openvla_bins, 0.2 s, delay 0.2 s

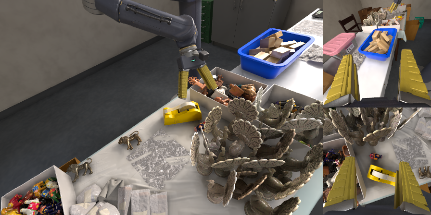R 143 -53 646, 26 94 20, -94 30 -16, 103. L 755 -659 980, -37 87 -32, -85 -18 49, 110. Camera 613, -15 -68 -71

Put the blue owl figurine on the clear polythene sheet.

134 152 139 128 128 129 216 128 128 128 128 128 128 255
